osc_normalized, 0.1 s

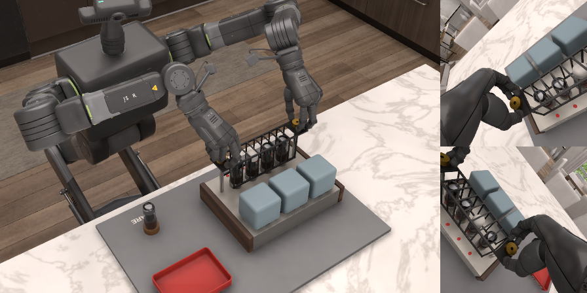R 528 -13 184, -1 0 -100, 96 28 -1, 30, tips 15 25 124, 24 70 125, 6 70 125, -9 40 63, -22 40 57. L 551 216 186, -1 0 -100, -99 13 1, 26, tips 14 -26 124, 24 -66 126, 6 -67 123, -9 -40 59, -22 -39 54. Base. Camera 1252 -612 1076, -57 47 -67, 64 77 -1

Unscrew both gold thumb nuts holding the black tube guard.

[0.000, -0.001, -0.006, -0.003, -0.009, -0.315, 0.37, 0.000, 0.000, 0.000, 0.000, 0.000, 0.000, 0.000, 0.000, 0.000, 0.000, 0.000, 0.000, 0.000, 0.000, 0.000, 0.003, 0.006, 0.000, -0.005, -0.011, -0.316, 0.42, 0.006, 0.003, 0.000, 0.000, -0.007, 0.000, 0.000, -0.015, 0.003, 0.000, 0.000, 0.006, -0.001, 0.000, 0.012, 0.000, 0.000, 0.000]
